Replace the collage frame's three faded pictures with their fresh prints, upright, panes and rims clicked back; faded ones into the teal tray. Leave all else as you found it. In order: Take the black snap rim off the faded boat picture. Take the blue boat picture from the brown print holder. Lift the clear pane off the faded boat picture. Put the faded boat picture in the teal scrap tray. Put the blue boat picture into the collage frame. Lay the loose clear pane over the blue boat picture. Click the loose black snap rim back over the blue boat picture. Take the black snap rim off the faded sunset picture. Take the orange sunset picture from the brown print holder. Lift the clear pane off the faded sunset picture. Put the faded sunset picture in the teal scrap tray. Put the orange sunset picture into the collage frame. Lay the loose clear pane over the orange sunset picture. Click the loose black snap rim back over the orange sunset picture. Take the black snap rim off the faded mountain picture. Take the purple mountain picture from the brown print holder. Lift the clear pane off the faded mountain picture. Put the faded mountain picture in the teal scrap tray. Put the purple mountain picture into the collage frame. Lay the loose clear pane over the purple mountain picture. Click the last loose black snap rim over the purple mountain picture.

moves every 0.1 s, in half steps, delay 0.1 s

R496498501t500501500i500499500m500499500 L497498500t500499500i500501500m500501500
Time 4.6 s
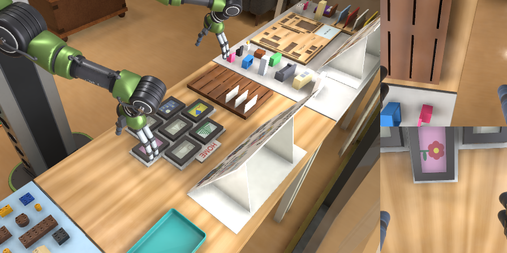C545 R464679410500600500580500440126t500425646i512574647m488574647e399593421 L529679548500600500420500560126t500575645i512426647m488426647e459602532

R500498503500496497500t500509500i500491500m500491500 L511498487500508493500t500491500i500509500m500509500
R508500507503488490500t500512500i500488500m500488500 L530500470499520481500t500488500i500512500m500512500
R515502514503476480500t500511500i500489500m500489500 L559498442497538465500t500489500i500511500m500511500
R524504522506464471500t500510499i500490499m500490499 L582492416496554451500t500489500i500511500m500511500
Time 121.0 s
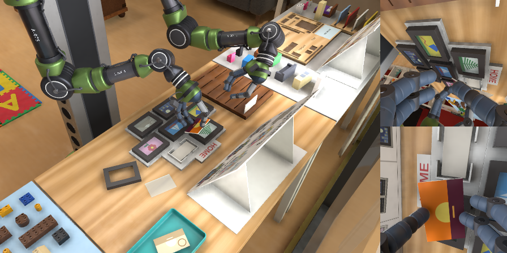C545 R509686438520596482419527551041t500474646i512540647m488526649e401658457 L543674470431572487541524412019t500519645i512483647m488483646e497650528

R470516450533520531500 L498498517481534467500
R467518449528518527500 L496498518481534467500
R464520445519514518500 L496498518481532467500
R465520446510508510500 L496498515484528475500
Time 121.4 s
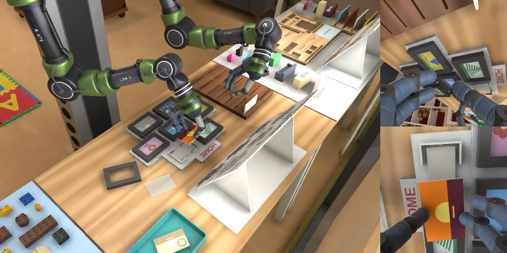C545 R505689430503600497422504563041t500474646i512540647m488526649e407657455 L543675473444582491526508404019t500519645i512483647m488483646e494651530

R469518455
R477512470501502502500
hold
L498500501499500498500
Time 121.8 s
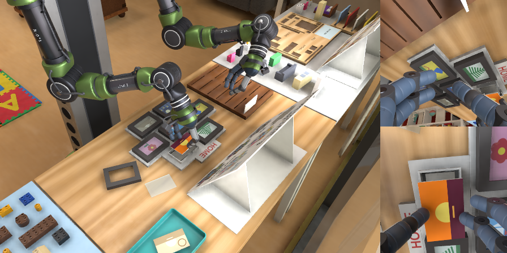C545 R500692424500600500424500565041t500474646i512540647m488526649e405657455 L543675475450586492517500401019t500519645i512483647m488483646e492652531

hold
hold
R497498500
hold
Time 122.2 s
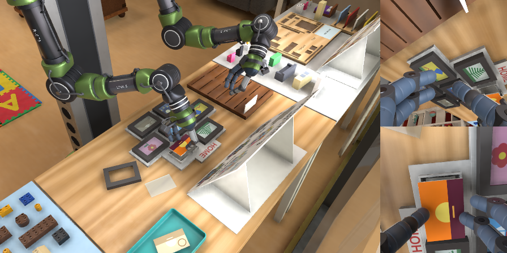C545 R500692423500600500424500565041t500474646i512540647m488526649e405657455 L543675475451587491517500401019t500519645i512483647m488483646e492652531

R499504498502500496500
R503514498504500492500
R503522498506500491500
R502524499504500492500
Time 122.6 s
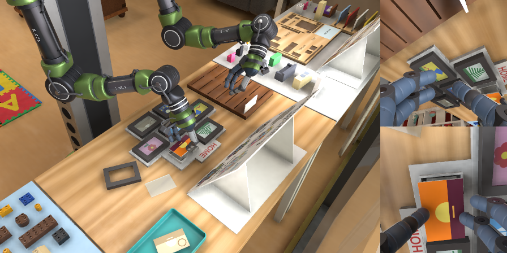C545 R500694423503600502424501565041t500474646i512540647m488526649e404658455 L543675475451587491517500401019t500519645i512483647m488483646e492652531

R500520500
R496514501
R494508499
R490502500
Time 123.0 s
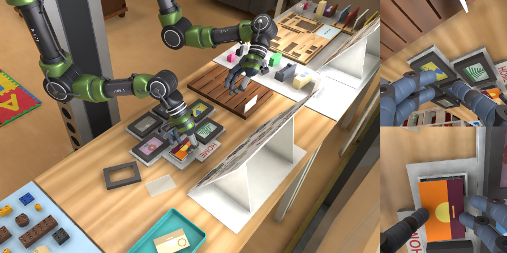C545 R500696423505600503424502565041t500474646i512540647m488526649e402658455 L543675475451587491517500401019t500519645i512483647m488483646e492652531

R492502499500500503500
R496504501499500508500
R500508500498500514500
R503512500496500518500
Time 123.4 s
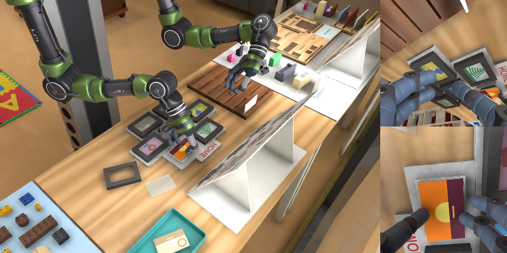C545 R500697423501600502424500565041t500474646i512540647m488526649e403658455 L543675475451587491517500401019t500519645i512483647m488483646e492652531

R501512502498500517500
hold
R498502501499500506500
hold
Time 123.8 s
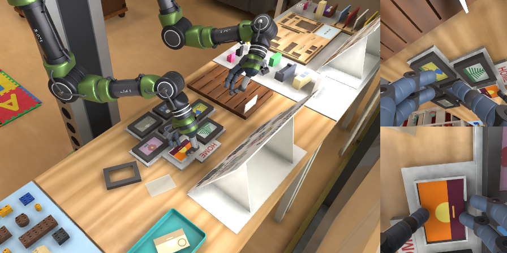C545 R500699423494600501424495565041t500474646i512540647m488526649e407657454 L543675475451587491517500401019t500519645i512483647m488483646e492652531

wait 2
Rt500501500m500497499
Rt500501500m500500501
Rt500498500i500502500m500502500
Rt500497500i500503500m500503500
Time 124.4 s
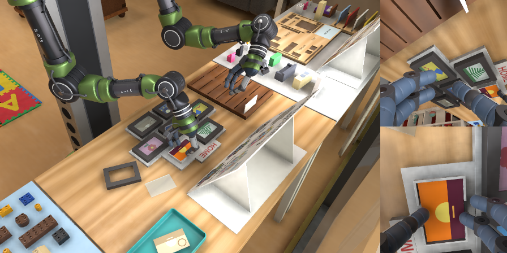C545 R500699423494600501424495565042t500474646i512540647m488526649e407657454 L543675475451587491517500401019t500519645i512483647m488483646e492652531

R498494501t500493500i500506500m500506499
R498488501t500486500i500511500m500515498
R500478500i500508500m500512498
R498470497t500492499i500502500m500508498
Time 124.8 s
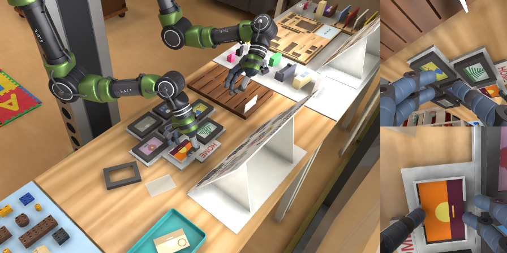C545 R500698423494600501424495565059t500465646i512547647m488535648e407657454 L543675475451587491517500401019t500519645i512483647m488483646e492652531

R490460487499504498500i500497500m500502499
R480456470499510498500i500494500
R463462440500520497500i500493500m500499500
R447474412499528496500i500493500
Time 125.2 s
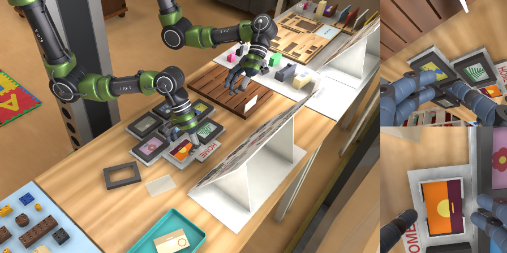C545 R498692420494600500426496567066t500460645i512545647m488540647e407657453 L543675475451587491517500401019t500519645i512483647m488483646e492652531

R435488389499536496500
R429498378498538494500i500497500
R432506386498536494500
R440512400498532497500
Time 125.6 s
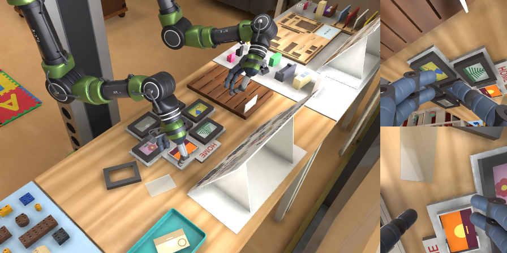C545 R489690403498600502439497580063t500460645i512540647m488539647e405657452 L543675475451587491517500401019t500519645i512483647m488483646e492652531

R454510425498524497500
R466508448499518498500
R480504470
hold
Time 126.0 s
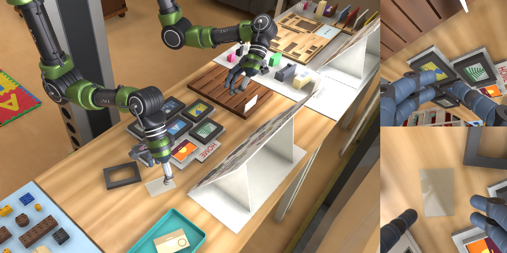C545 R482692391500600501451498587063t500460645i512540647m488539647e404657451 L543675475451587491517500401019t500519645i512483647m488483646e492652531

R496500495497502500500
hold
hold
hold
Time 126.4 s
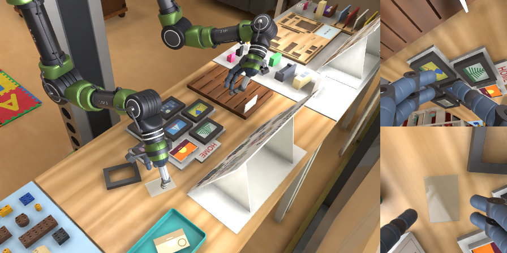C545 R482692390500600501452499588063t500460645i512540647m488539647e403657451 L543675475451587491517500401019t500519645i512483647m488483646e492652531

hold
hold
R498512501
R500526500
R500540500
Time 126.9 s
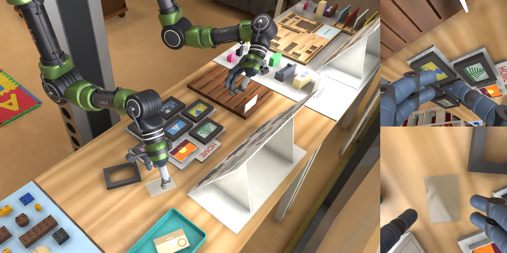C545 R482693390500600500452500588063t500460645i512540647m488539647e403658451 L543675475451587491517500401019t500519645i512483647m488483646e492652531

R500546500
R498542501
R498538501
R498528501
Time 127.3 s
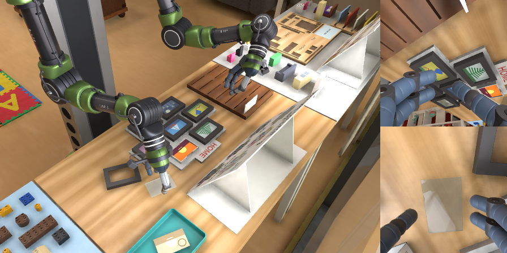C545 R482700390500600500452499588063t500460645i512540647m488539647e402658452 L543675475451587491517500401019t500519645i512483647m488483646e492652531

R498520501
R498512501
hold
hold
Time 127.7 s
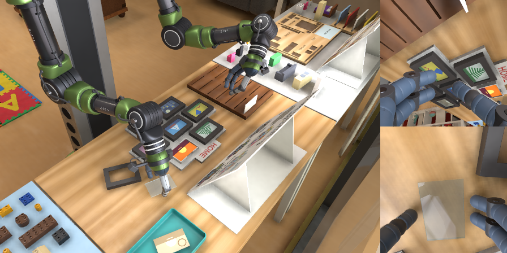C545 R482703390500600500452500588063t500460645i512540647m488539647e402658452 L543675475451587491517500401019t500519645i512483647m488483646e492652531

hold
R498498501
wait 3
Rt500516500m500482500
hold
Rt500514500
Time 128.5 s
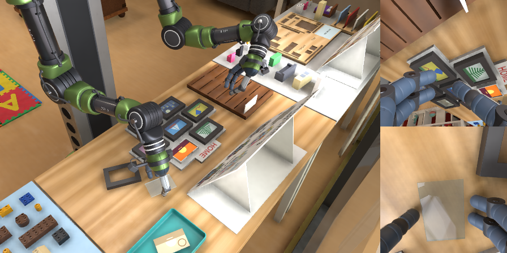C545 R482703390500600500452500588047t500470646i512540647m488528647e402658452 L543675475451587491517500401019t500519645i512483647m488483646e492652531

Rm500492499
Rt500507500m500491498
Rt500510499m500487497
Rt500513498m500484496
Rt500515497m500481495
Rt500517495m500477493
Rt500518493m500474490
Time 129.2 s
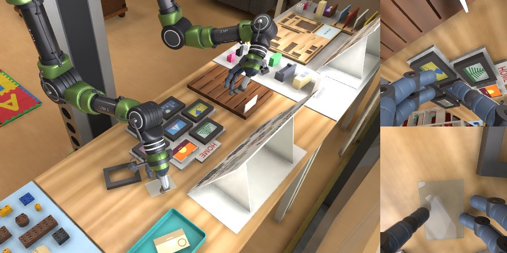C545 R482703390500600500452500588041t500474647i512540647m488526648e402658452 L543675475451587491517500401019t500519645i512483647m488483646e492652531

hold
hold
Rt500503498m500491497
Rt500505498m500487495
Rt500507498m500483494
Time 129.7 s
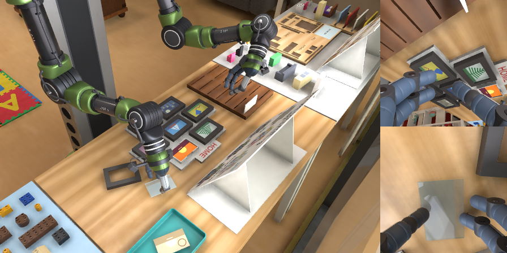C545 R482703390500600501452499588042t500473646i512540647m488525647e402658452 L543675475451587491517500401019t500519645i512483647m488483646e492652531

R498496501500500500500t500510498m500480493
R498488501t500513497m500478492
R498478501t500516496m500475490
R500468500
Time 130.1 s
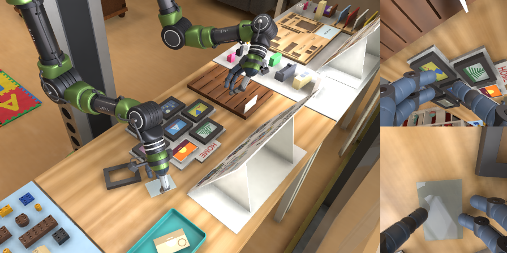C545 R482702390500600501452499588043t500472646i512540647m488524647e402658452 L543675475451587491517500401019t500519645i512483647m488483646e492652531

R498454501
R502444506500498500500t500505499m500496499
R515442531500490500500t500508499m500493499
R531448559502480499500t500511498m500490499
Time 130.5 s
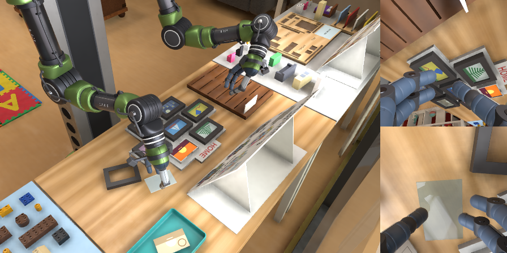C545 R483694391500600500451499587042t500473646i512540647m488525647e403658452 L543675475451587491517500401019t500519645i512483647m488483646e492652531

R547464587503470500500t500514497m500486497
R555480604503466500500t500514496m500481495
R558494611503464500500t500514496m500475492
R557504610502464499500
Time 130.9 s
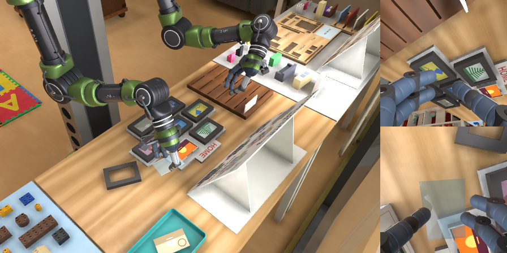C545 R491690406499600501437499577041t500476646i512540647m488527649e404658453 L543675475451587491517500401019t500519645i512483647m488483646e492652531

R550508597502468499500
R544510582502472499500
R531510562502478499500
R522508543
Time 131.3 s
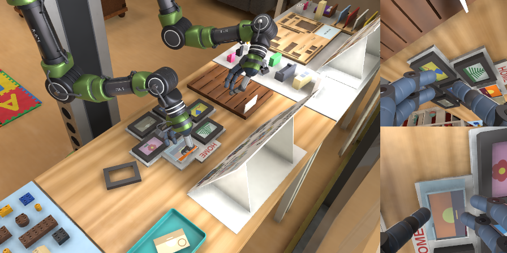C545 R498692420499600501425498566041t500476646i512540647m488527649e405657454 L543675475451587491517500401019t500519645i512483647m488483646e492652531

R511504524502492499500
R504500512
hold
hold
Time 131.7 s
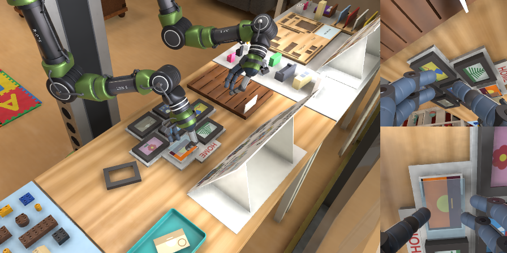C545 R500692423499600502423498564041t500476646i512540647m488527649e405657454 L543675475451587491517500401019t500519645i512483647m488483646e492652531

hold
R502508499504498489500
R504518499506498481500
R503524498506498481500
R502522499
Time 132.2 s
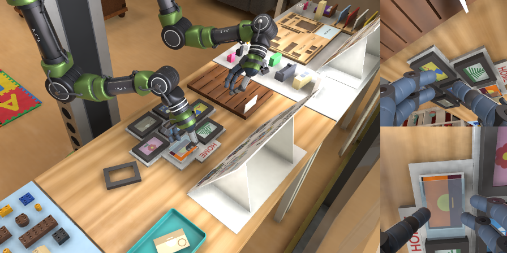C545 R501694423505600504422501563041t500476646i512540647m488527649e402658455 L543675475451587491517500401019t500519645i512483647m488483646e492652531

R497516500
R496510501
R493506500
R490504500
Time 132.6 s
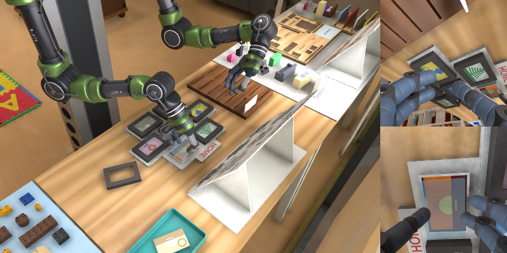C545 R501696423508600505422503563041t500476646i512540647m488527649e401658455 L543675475451587491517500401019t500519645i512483647m488483646e492652531

R492504499499500506500
R496504501497500512500
R501506502496500518500
R504506502496500518500
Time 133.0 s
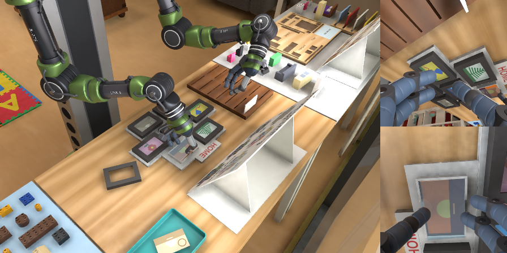C545 R500697423505600504422501563041t500475646i512540647m488527649e402658455 L543675475451587491517500401019t500519645i512483647m488483646e492652531

R503504500497500512500
Rt500501499
Rt500502498
hold
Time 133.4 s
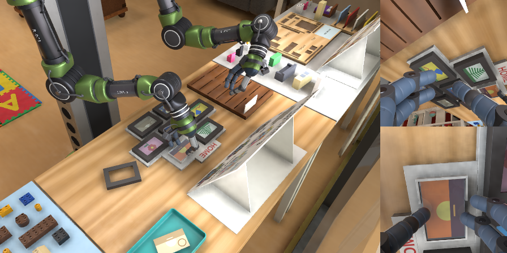C545 R500698423498600503422497563042t500474646i512540647m488526649e405657454 L543675475451587491517500401019t500519645i512483647m488483646e492652531

Rt500506497
R500498497500500500500t500510497
Rt500514497
hold
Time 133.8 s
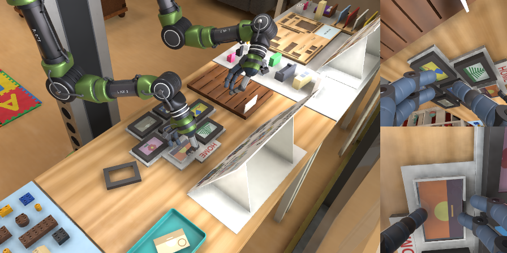C545 R500698423497600503422496563043t500472645i512540647m488524648e405657454 L543675475451587491517500401019t500519645i512483647m488483646e492652531

R502498499t500503500m500483495
R502498499t500501500m500494499
Rt500498500i500501500m500500499
Rt500497500i500503500m500502500
Rt500495500i500504500m500503500
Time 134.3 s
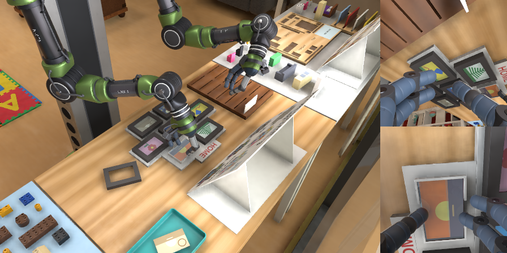C545 R500698423497600503422496563044t500472646i512540647m488526648e406657454 L543675475451587491517500401019t500519645i512483647m488483646e492652531

R499494498t500495500i500505500m500504500
R497488500t500487500i500512500m500518498
R496478501t500482500i500516500m500522498
R496470501i500511500m500518498
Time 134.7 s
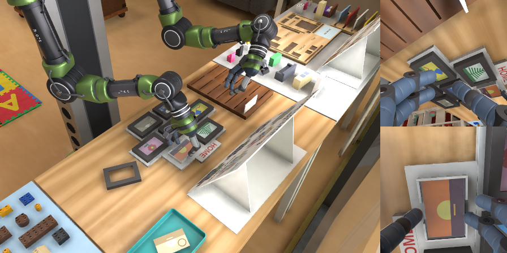C545 R500697422498600503422496563069t500460646i512551647m488540648e406657454 L543675475451587491517500401019t500519645i512483647m488483646e492652531

R486462495500504500500i500504500m500509499
R472460489500510500500i500497500
R445466473500518500500i500495500
R419474461497526500500t500499500i500493500
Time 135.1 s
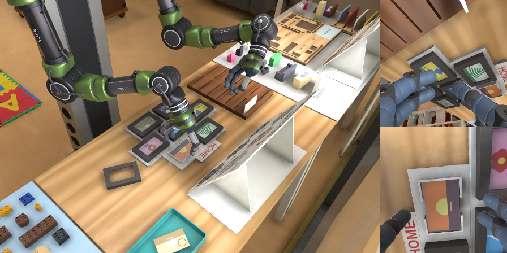C545 R497691421498600503425497566083t500451646i512554647m488548647e404658454 L543675475451587491517500401019t500519645i512483647m488483646e492652531

R397482449497532500500
R384490444497538500500
R379496441497540500500
R376502440498540501500
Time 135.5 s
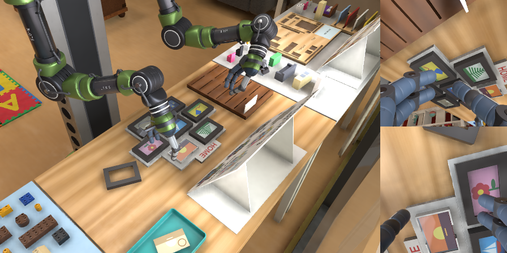C545 R480689412499600502439498579081t500451646i512549647m488548647e394658457 L543675475451587491517500401019t500519645i512483647m488483646e492652531

R379506441498540501500
R383510443498538501500
R396512450497534500500
R412512458497528500500
